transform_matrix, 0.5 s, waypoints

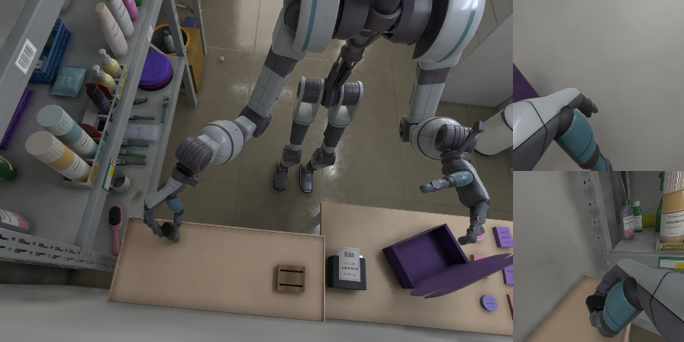R 603 -578 113, 69 15 -71, 20 -98 0, 22, tips 21 36 153, 30 77 155, 6 79 154. L 570 136 380, 61 -78 15, -79 -61 4, 119, tips 21 13 152, 30 -130 154, 6 -130 154. Base. Camera 760 -348 1045, -37 4 -93, -5 100 6
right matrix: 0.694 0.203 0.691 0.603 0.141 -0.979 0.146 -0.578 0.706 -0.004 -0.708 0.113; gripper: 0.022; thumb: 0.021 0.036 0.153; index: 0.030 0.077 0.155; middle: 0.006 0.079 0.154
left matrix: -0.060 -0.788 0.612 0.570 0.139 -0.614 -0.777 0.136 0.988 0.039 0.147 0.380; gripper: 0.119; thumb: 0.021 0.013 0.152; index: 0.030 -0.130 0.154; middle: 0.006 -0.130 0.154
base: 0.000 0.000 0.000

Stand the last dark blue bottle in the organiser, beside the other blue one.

right matrix: 0.693 0.203 0.692 0.603 0.141 -0.979 0.146 -0.579 0.707 -0.004 -0.707 0.139; gripper: 0.007; thumb: 0.025 0.067 0.141; index: 0.029 0.056 0.147; middle: 0.007 0.069 0.150
left matrix: -0.060 -0.788 0.612 0.570 0.140 -0.614 -0.777 0.136 0.988 0.039 0.147 0.380
